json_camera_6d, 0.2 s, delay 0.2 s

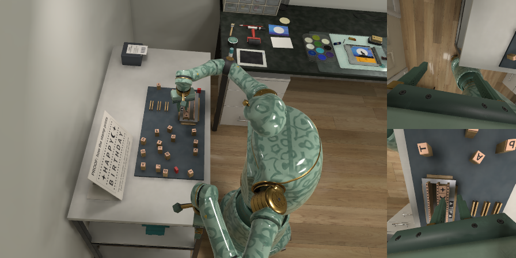R -57 -104 1640, -6 59 80, -97 17 -20, 27. L 20 333 1192, -7 59 81, 11 -80 59, 110. Base. Camera 2165, 7 -59 -80
{"right": {"position": [-0.057, -0.104, 1.640], "rotation": [0.253, 0.786, -0.563, -0.965, 0.166, -0.202], "gripper": 0.027}, "left": {"position": [0.020, 0.333, 1.192], "rotation": [-0.992, -0.129, 0.006, 0.108, -0.800, 0.590], "gripper": 0.110}, "base": [0.000, 0.000, 0.000]}

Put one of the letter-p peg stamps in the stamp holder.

{"right": {"position": [-0.125, -0.053, 1.595], "rotation": [0.869, 0.430, -0.245, -0.490, 0.676, -0.550], "gripper": 0.027}, "left": {"position": [0.020, 0.333, 1.192], "rotation": [-0.992, -0.129, 0.006, 0.108, -0.801, 0.589], "gripper": 0.110}, "base": [0.000, 0.000, 0.000]}
